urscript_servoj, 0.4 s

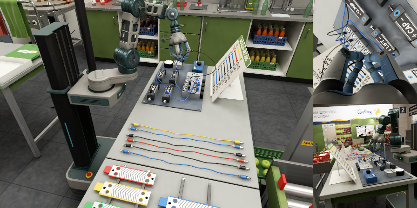R joints -25 -31 8 107 53 60 -77, 510 219 1019, 27 -31 -91, 13 95 -28, 9, tips 0 -18 156, 10 0 152, 0 10 152, -19 0 156. Torso joints 567. Base. Camera 571 -1043 1584, -14 80 -59, 99 17 -1
servoj([-0.4324, -0.5422, 0.1377, 1.8726, 0.9312, 1.0528, -1.3470])
rq_move(241)
set_thumb([0.000, -0.018, 0.156])
set_index([0.010, 0.000, 0.152])
set_middle([0.000, 0.010, 0.152])
set_ring([-0.019, 0.000, 0.156])
set_torso([0.567])
set_base([0.000, 0.000, 0.0000])

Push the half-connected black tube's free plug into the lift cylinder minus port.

servoj([-0.5152, -0.6527, 0.1265, 2.1517, 0.9703, 0.8650, -1.1667])
rq_move(255)
set_thumb([0.000, -0.008, 0.151])
set_index([0.004, 0.000, 0.148])
set_middle([0.000, 0.004, 0.149])
set_ring([-0.003, 0.000, 0.148])
set_base([0.000, 0.000, -0.0001])
